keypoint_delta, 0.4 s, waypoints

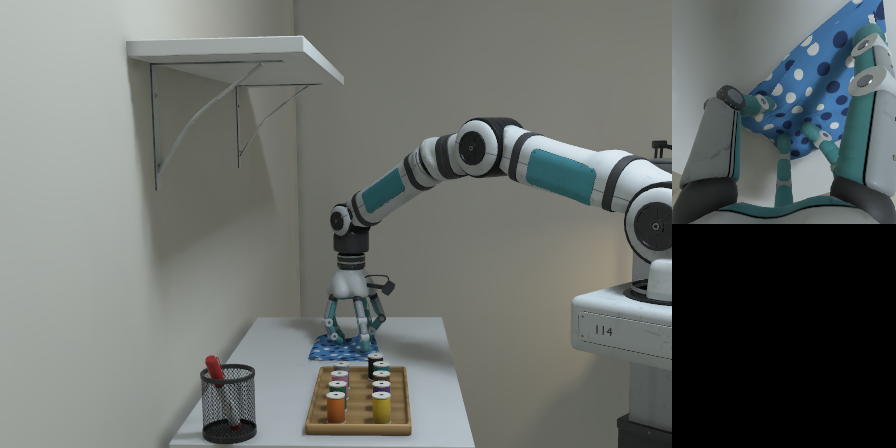R 26 444 1689, -1 100 0, -100 -1 7, 45, tips 0 -32 145, 101 -33 138, 19 25 145, -17 24 145, -100 -32 139. Camera 1410, 0 12 99, 100 2 0

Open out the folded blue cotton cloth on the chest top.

R500500500491499501509499500t500504500i491503506m498497500r503497499l509503505
